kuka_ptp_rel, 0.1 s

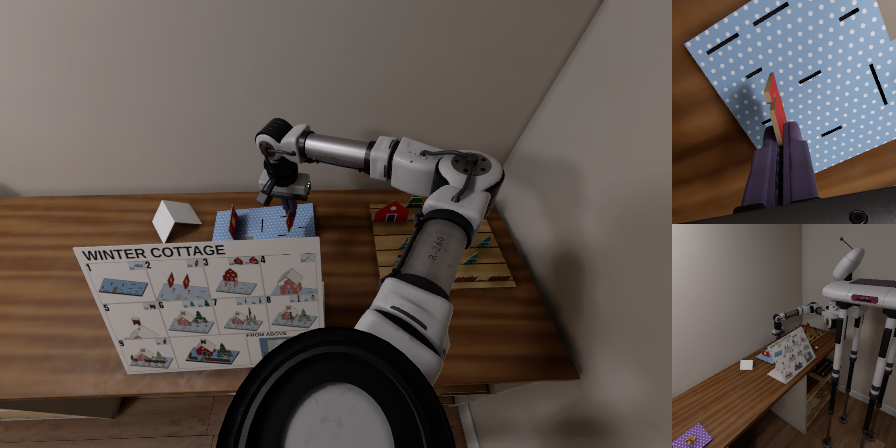R joints 38 90 -97 104 -91 84 -105, 721 118 101, -1 -1 -100, 16 99 -1, 2. Torso joints 689. Base. Head 0 53. Camera 244 0 673, 61 0 -80, 0 -100 0

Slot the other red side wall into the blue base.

PTP_REL {A1 -2.97, A2 -0.71, A3 0.40, A4 -2.31, A5 -0.10, A6 0.15, A7 -2.75}
GRIP(0.0)
SET_torso({t1 -4.2})
